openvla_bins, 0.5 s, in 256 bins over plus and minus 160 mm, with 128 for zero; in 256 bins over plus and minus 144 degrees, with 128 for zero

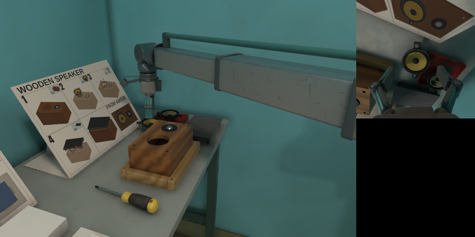R -107 -22 1017, 1 92 40, -1 -40 92, 94. Base. Camera 466, -1 -92 -40

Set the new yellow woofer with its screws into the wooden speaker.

128 131 130 128 128 128 249 128 128 128
